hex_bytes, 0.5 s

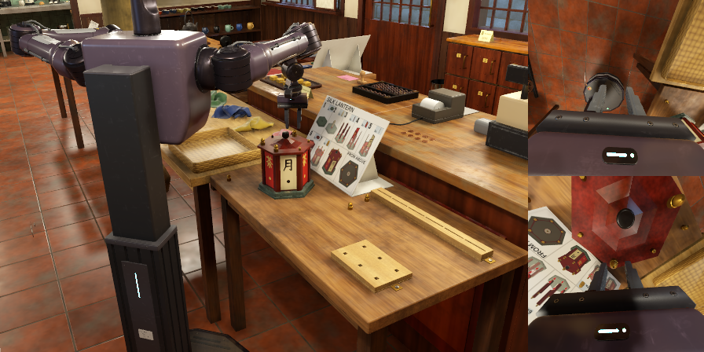R 89 600 1780, 0 100 -1, -99 0 15, 32. L -536 531 1774, 1 100 0, 83 0 55, 36. Base. Camera 826, -1 41 91, 100 4 0

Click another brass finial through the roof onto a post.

88EC91800800800800B558057FF802800800800ACA800800800
